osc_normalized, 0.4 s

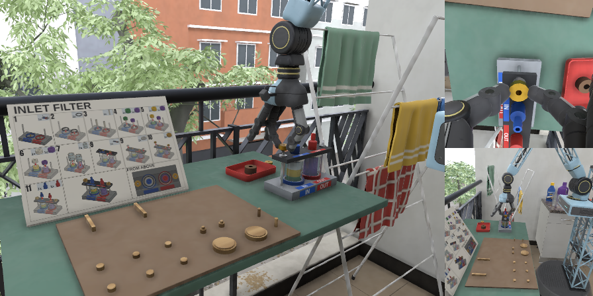R 621 103 158, 0 0 -100, 99 14 0, 22, tips 0 -24 175, 30 106 172, 0 22 177, -30 94 176. Base. Camera -64 698 386, 83 -48 -27, -50 -87 2

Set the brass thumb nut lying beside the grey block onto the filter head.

[0.001, 0.000, -0.055, 0.000, 0.000, 0.000, 0.90, 0.000, 0.000, 0.000, 0.000, 0.000, 0.000, 0.000, 0.000, 0.000, 0.000, 0.000, 0.000, 0.000, 0.000, 0.000]
